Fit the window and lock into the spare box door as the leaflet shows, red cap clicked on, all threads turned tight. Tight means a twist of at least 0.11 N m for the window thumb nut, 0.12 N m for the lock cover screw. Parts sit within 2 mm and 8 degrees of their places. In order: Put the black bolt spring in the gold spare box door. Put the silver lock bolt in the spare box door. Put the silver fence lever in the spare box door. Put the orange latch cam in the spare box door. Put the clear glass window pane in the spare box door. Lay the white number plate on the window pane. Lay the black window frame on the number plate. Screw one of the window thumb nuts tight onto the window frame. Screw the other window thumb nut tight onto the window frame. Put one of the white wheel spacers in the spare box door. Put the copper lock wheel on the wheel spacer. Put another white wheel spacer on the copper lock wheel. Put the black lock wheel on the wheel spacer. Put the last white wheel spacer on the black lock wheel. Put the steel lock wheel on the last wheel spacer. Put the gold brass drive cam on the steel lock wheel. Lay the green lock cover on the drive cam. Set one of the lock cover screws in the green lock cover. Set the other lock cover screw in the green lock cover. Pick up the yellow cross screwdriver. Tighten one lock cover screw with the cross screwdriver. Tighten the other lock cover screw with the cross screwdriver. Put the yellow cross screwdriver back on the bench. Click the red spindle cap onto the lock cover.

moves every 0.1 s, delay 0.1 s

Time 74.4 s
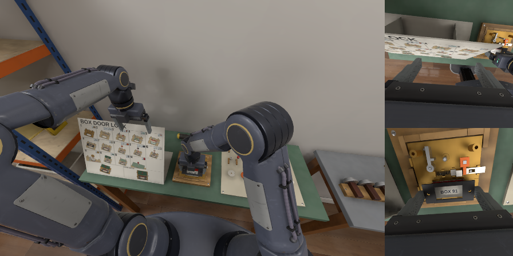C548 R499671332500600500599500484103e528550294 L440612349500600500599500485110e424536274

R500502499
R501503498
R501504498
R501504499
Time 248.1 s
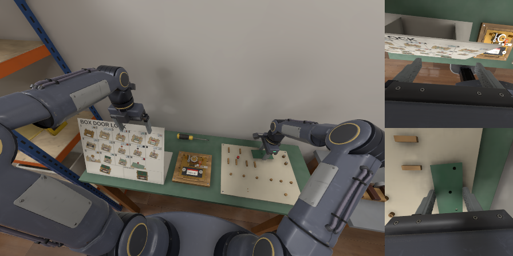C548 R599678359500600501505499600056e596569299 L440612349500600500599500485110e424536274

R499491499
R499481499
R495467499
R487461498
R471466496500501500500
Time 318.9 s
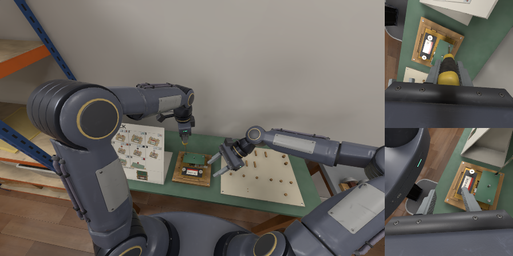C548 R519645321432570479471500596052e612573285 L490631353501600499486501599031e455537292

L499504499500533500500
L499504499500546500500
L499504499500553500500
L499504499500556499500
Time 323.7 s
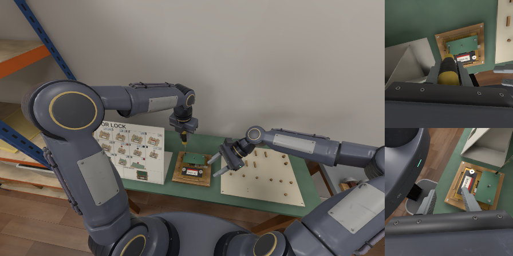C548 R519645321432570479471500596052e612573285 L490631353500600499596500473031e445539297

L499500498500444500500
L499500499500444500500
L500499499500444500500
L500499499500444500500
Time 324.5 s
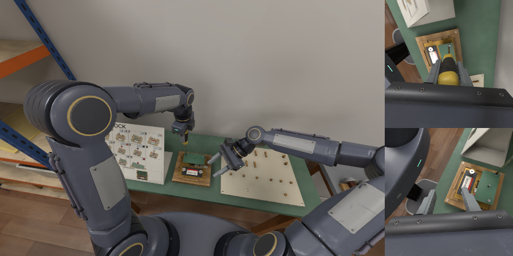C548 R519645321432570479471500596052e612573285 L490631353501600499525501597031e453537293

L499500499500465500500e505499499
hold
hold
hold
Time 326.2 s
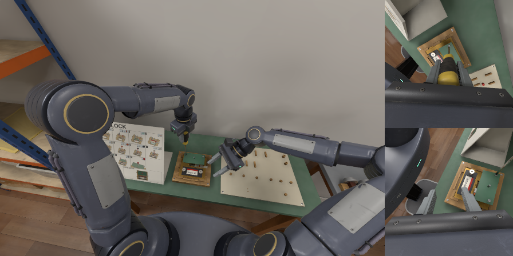C547 R519645322432570479471500596052e612573285 L490631353500600499575501567031e449538296

L499504499500556500500
L499504499500555500500
L499504499500556500500
L499503498500556499500
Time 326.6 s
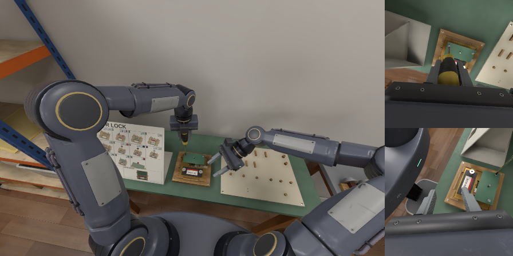C548 R519645322432570479471500596052e612573285 L490632353499600500600501496031e446540298

L499502497499555500500
L499502498499555500500
L499502498499555501500
L499502498499556500500
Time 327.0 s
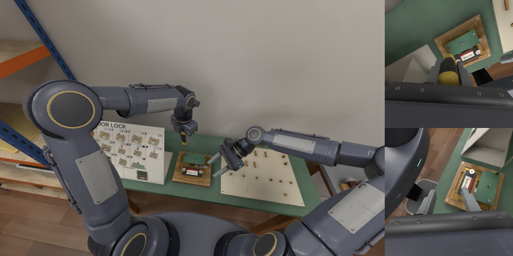C548 R519645321432570479471500596052e612573285 L490632353500600501561501421031e441541300

L500501498499556500500
L500501498499554500500
L500501498499555501500
L499501498499555500500
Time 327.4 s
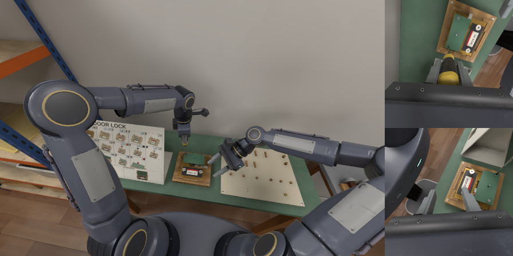C548 R519645321432570479471500596052e612573285 L490632353500600501497501400031e438543302

L499501498499556500500
L499501498499555500500
L500501498500556500500
L499501498500556500500
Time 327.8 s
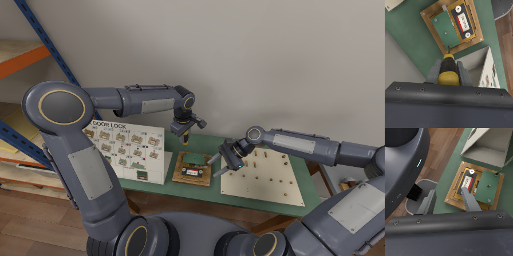C548 R519645321432570479471500596052e612573285 L490632353500600501422501438031e434545305

L500501498499553500500
L500501499499534500500
L500501499499513500500
hold
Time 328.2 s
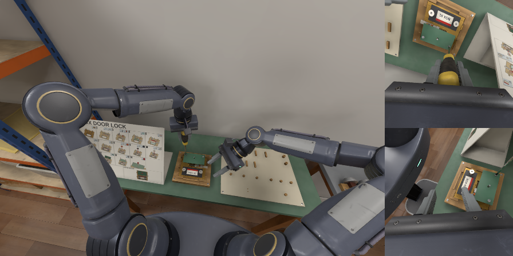C548 R519645321432570479471500596052e612573285 L490632353500600501400500490031e432547307

hold
L499498498
L499496498500496499500
L500495498500478500500
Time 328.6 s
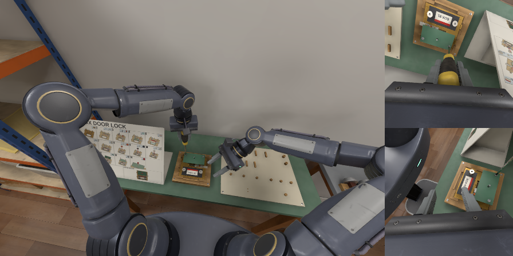C548 R519645321432570479471500596052e612573285 L490632353500600501400501491031e432547306

L500496499500457500500
L500498499500445500500
L499499499500443500500
L500499499500444500500
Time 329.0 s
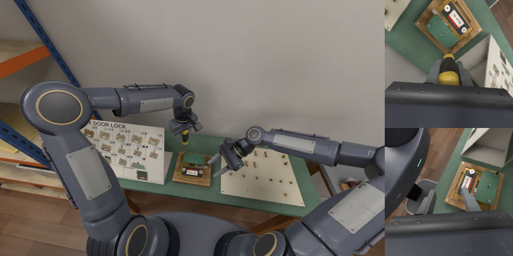C548 R519645321432570479471500596052e612573285 L490631353500600501422500438031e434545304

L500499500500443500500
L500499499500443500500
L499499499500442500500
L499499498500442500500
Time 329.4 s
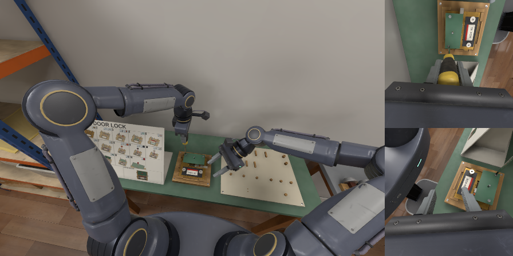C548 R519645321432570479471500596052e612573285 L490631353500600500502500400031e439542301

L499499499500444500500
L500499499500443500500
L500499499500443500500
L499499499500442500500
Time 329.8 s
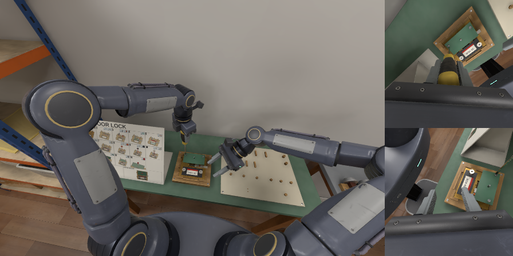C548 R519645321432570479471500596052e612573285 L490631353500600500565500424031e441541300

L499499499500442500500
L499499499500443500500
L500499499500447500500
L500499499500466500500
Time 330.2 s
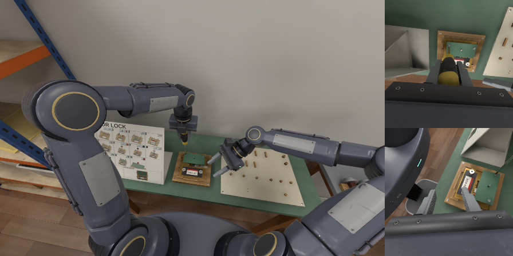C548 R519645321432570479471500596052e612573285 L490631353500600499600500494031e445539298

hold
L499500499500498500500
hold
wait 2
L499501498
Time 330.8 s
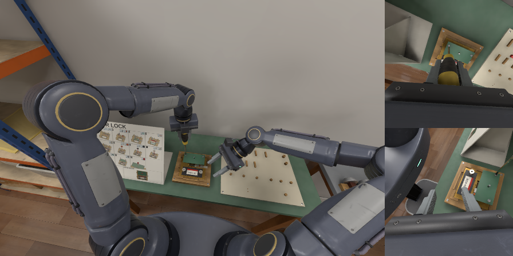C548 R519645321432570479471500596052e612573285 L490631353500600499599500516031e446539297

L499502498
L499504499500501500500
L499504499500507500500
L499504499500517500500
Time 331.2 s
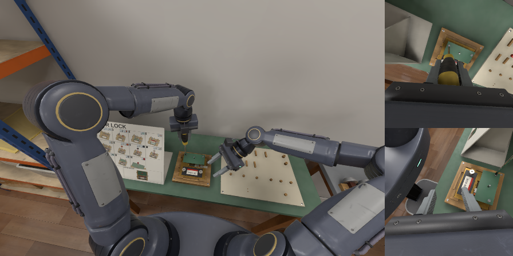C548 R519645321432570479471500596052e612573285 L490632353500600499599500514031e446539297

L499504499500532500500
L499504499500545500500
L499504499500552500500
L500504499500555500500
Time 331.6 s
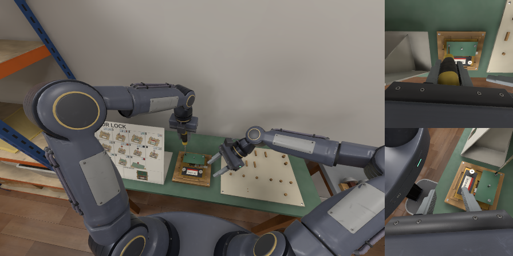C548 R519645322432570479471500596052e612573285 L490632353499600499594501467031e445540298

L500504499500555499500e489506509
L500504499500555499500e488507508
L499504499500554499500
L499504499500554500500
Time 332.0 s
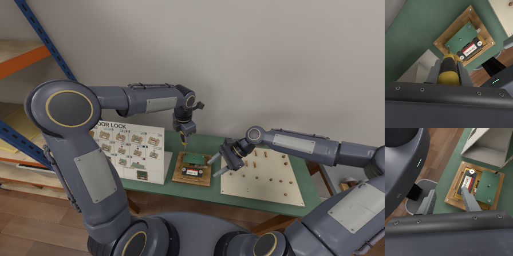C548 R519645322432570479471500596052e612573285 L490631353499600500546500411030e441541301

L499504499500554500500
L499504499501553500500
L499504500501554499500
L500504500500553499500
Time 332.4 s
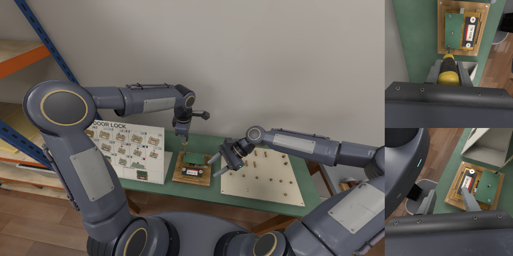C547 R519645322432570479471500596052e612573285 L490631353499600500464500407030e436544303

L500504500500554499500
L500504499501554499500
L500504499501554499500
L500504499500551499500
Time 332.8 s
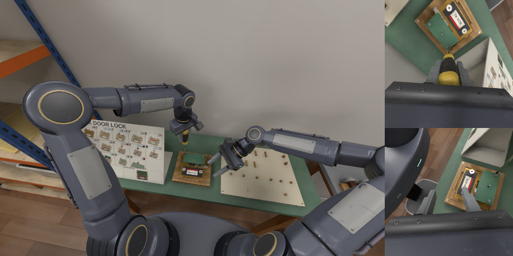C548 R519645322432570479471500596052e612573285 L490631353499600500415499447030e434545305

L500504500500534499500
hold
hold
hold
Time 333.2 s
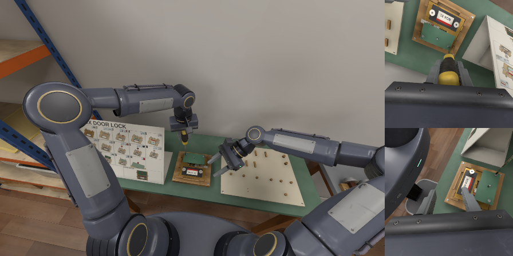C548 R519645322432570479471500596052e612573285 L490631353499600500401499483030e432547307

L500500499500501499500
L500496499500497499500
L500495499501478499500
L500496499501457500500
L500498499500447500500
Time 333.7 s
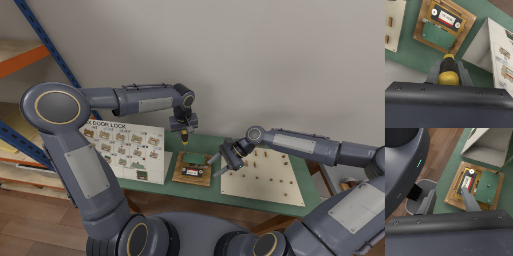C548 R519645321432570479471500596052e612573285 L490630353500600500404500472030e432546305

L499499499500444500500
L499499499500443500500
L499499499500443500500
L500499499500443500500
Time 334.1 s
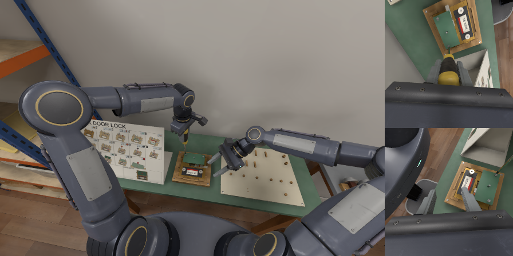C548 R519645321432570479471500596052e612573285 L490630353500600500461500408030e437543302

L500499499500444500500
L500499499500443500500
L499499499500443500500
L499499499500443500500
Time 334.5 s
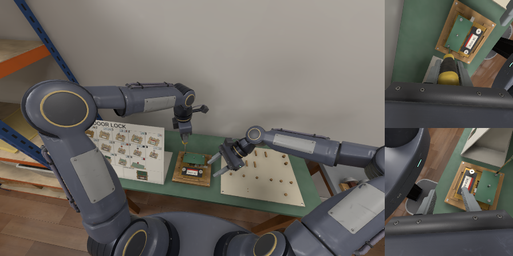C548 R519645321432570479471500596052e612573285 L490630353500600500529500404030e439542301

L500499499500444500500
L500499499500443500500
L500500498500444500500
L499499499500443500500
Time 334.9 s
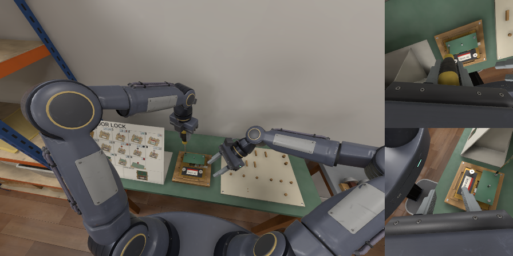C548 R519645321432570479471500596052e612573285 L490630353500600500594500465030e444540298

L499499499500447500500
L499499499500466500500
L499500499500486500500
hold
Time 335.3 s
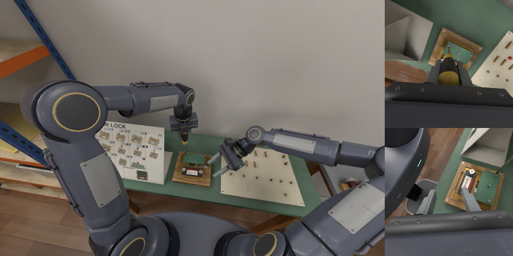C548 R519645321432570479471500596052e612573285 L490630353500600499597500524030e446539297

hold
L500500499
L500502500
L500504500
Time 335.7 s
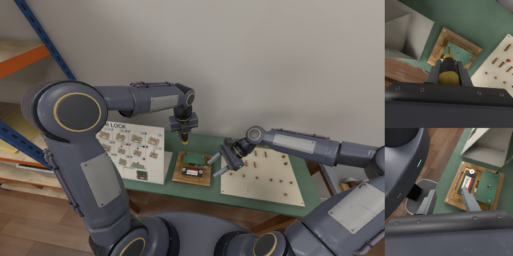C548 R519645321432570479471500596052e612573285 L490630353500600499597500524030e446539297

L499504500
L499503499
L500502498500500500500
hold
